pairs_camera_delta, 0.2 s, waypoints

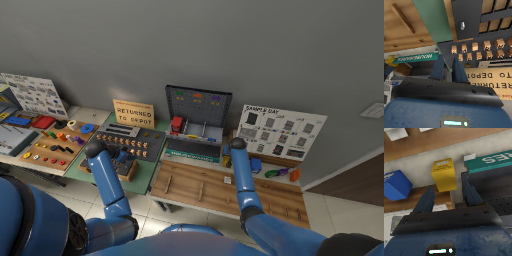R 233 174 915, 5 42 91, -97 -18 14, 68. L -324 151 786, 26 31 92, -80 -46 38, 24. Base. Camera 925, 0 -62 -78

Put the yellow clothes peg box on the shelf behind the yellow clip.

R: position x=+4 y=+1 z=+2 rotation rx=+0.0 ry=+0.2 rz=-0.1 | L: position x=+0 y=+0 z=+0 | base forward=+0 left=+0 turn_left=+0.0
